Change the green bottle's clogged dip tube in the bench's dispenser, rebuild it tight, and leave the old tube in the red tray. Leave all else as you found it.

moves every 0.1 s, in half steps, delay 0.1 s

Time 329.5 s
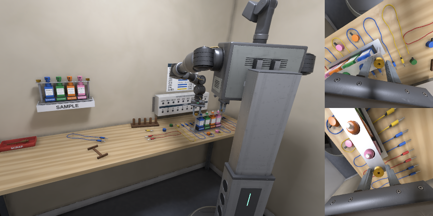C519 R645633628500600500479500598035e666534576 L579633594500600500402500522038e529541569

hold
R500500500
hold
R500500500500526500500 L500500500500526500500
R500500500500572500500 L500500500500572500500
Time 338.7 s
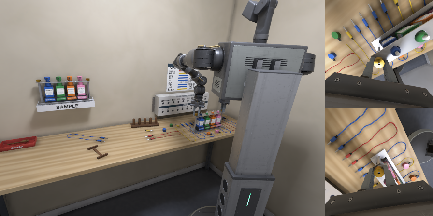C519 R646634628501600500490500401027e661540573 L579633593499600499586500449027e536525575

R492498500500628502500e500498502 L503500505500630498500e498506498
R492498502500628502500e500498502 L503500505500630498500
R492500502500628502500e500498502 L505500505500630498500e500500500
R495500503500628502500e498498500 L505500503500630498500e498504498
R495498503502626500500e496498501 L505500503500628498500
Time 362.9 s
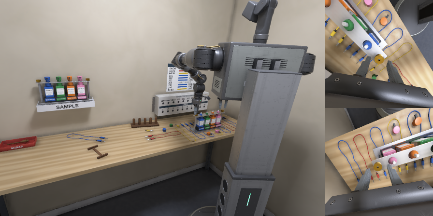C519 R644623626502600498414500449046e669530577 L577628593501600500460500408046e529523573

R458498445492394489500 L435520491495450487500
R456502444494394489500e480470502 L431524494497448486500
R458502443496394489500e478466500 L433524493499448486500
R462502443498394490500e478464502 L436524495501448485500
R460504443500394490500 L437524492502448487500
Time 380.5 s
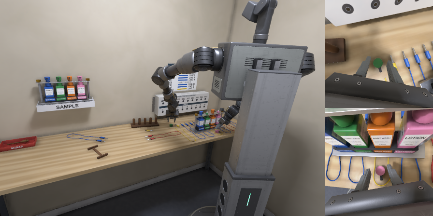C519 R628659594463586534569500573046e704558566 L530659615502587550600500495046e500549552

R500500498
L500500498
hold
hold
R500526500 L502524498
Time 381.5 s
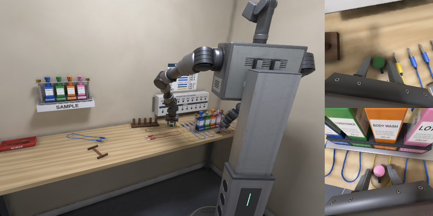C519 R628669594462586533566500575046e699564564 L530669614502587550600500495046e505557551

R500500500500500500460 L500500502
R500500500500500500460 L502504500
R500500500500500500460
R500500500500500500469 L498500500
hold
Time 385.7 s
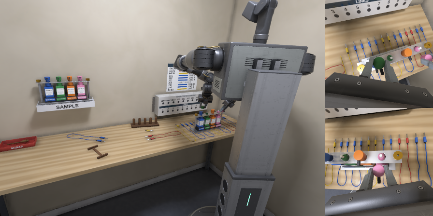C519 R639625613469587539578500563030e714532573 L598618600502587550600500495030e545529575

R506484511 L537526490
hold
L500500500
hold
hold
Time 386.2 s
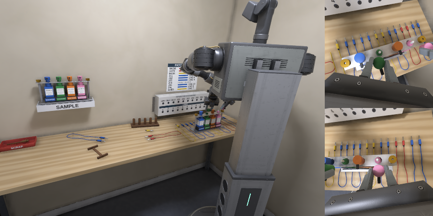C519 R640622615469587539579500561030e714531573 L605622599502587550600500496030e550532575

hold
hold
hold
hold
hold
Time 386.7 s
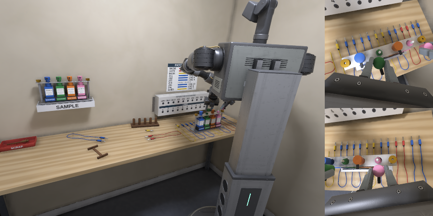C519 R640622615469587539579500561030e714531573 L605622599502587550600500495030e550532575

R484502520 L501504524
R471506537 L503508546
R467512539 L502514551
R475516530 L499518537
R487512515 L500512518
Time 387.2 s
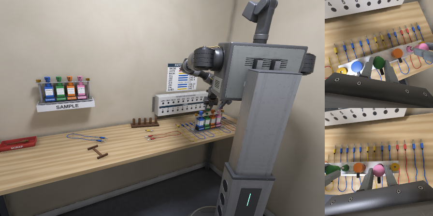C519 R634624622469587539579500561030e707533575 L605624607502587550600500496030e549533575

R496504503502500502500 L501504506502500500500
hold
hold
hold
R498504502 L500504500
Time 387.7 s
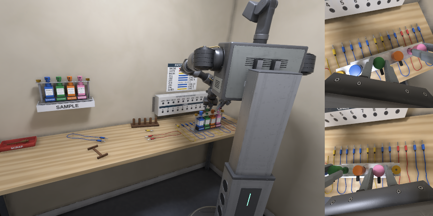C519 R634625622469586540579500561030e707534575 L605625608502586550600500496030e549534575

R498506502 L500506500
R498510500 L502510500
R500512500 L502512500
L502510498
R502504500
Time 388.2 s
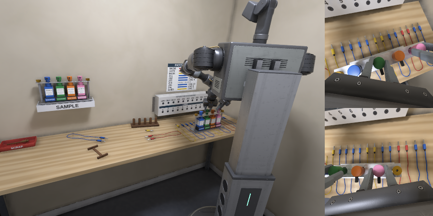C519 R634627623469586540579500561030e706535575 L605627608502586550600500496030e550535574

hold
hold
R500508500 L500508500
R500516500 L500516500
R500522500 L500522498e506508499
R502528500 L498528498
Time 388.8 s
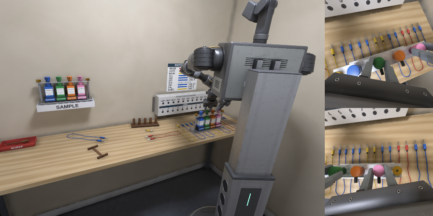C519 R634628623468586541579500561030e706536575 L605628608502586551600500496030e550536574

R502534502 L498534500
R502538502 L498538500
R502538502 L498534500
R502532502495500497500
hold
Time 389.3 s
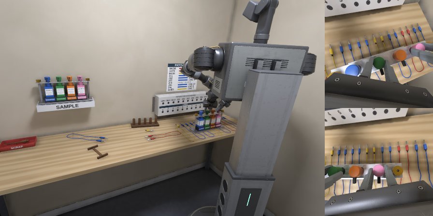C519 R634629623468585542579500561030e706538574 L606629608502585553600500496030e550537574

L498530500
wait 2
R502520502 L498522500
R502510502 L498512500
R500502502e491486506 L498502500
R500494500 L500494500
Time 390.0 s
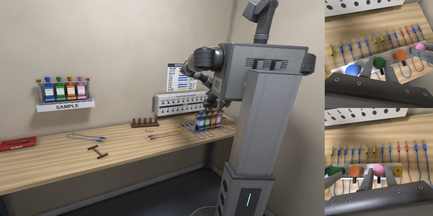C519 R634629623468585541579500561030e706537575 L605629608503585552600500496030e550536574

R500492500 L500492500
R500492498 L500492498
hold
hold
R500492498500500500516 L500494498500500500516
hold
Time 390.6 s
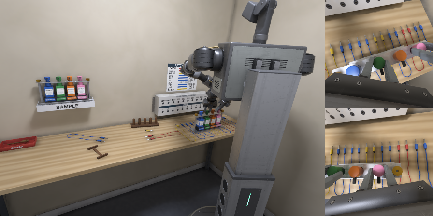C519 R634629623469586540579500561030e705535575 L605629608502587550600500496030e550536574

hold
hold
L500500498
R502482500 L500480500
R504456497 L502454498
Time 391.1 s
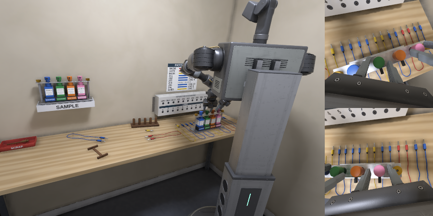C519 R634628623469586540579500561046e705534575 L605628608502587550600500496046e550534574

R514430487502500502500 L502430481504500501500
R527422472505500503500 L506422460506500501500
R541416461507500507500 L511416443510500500500e535428511
R550418453510500508500 L513418434512500500500e567398509
R550426455509500506500 L511426434510500500500e584386503
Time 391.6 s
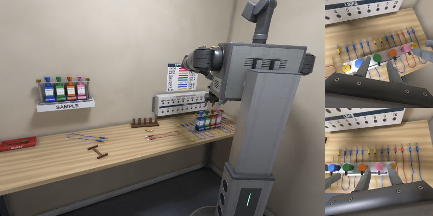C519 R640610617467584543579500561046e720523572 L607610600503584554600499495046e555519577

R543436461507500507500 L508434441508500500500e590392492
R527458474 L500458461506498501500e565424489
L496482482502498502500
L495498497
R495502503
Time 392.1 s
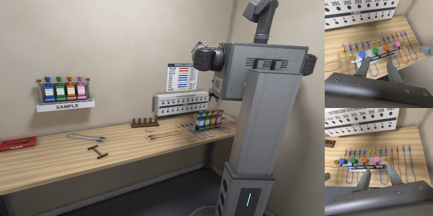C519 R648599610464581547579500561046e730518568 L608599590503581559600500496046e568504575

hold
hold
hold
R504498497 L503500495
R502498498 L502500498
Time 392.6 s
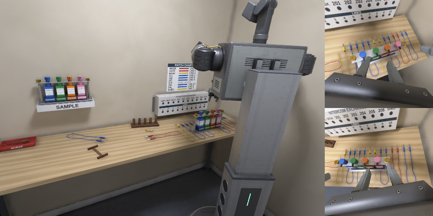C519 R647599611464581547579500561046e730518568 L608599590502581559600500496046e568504575

hold
L500500500
hold
hold
hold
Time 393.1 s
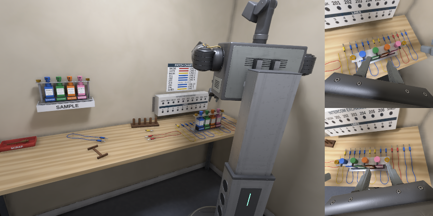C519 R647599611464581547579500561046e730517568 L608599590502581559600500496046e569504575

hold
hold
hold
hold
hold
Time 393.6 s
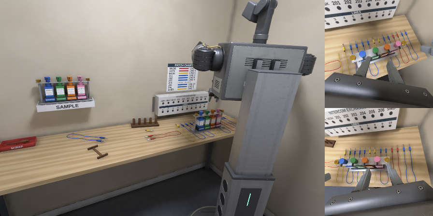C519 R647599611464581547579500561046e730517568 L608599590502581559600500496046e569504575

hold
hold
hold
hold
hold
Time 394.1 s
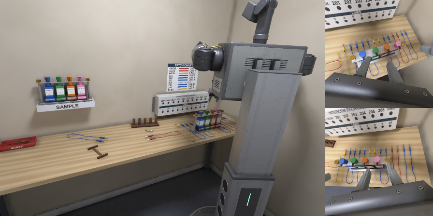C519 R647599610464581547579500561046e730517568 L608599590502581559600500496046e569504575

done
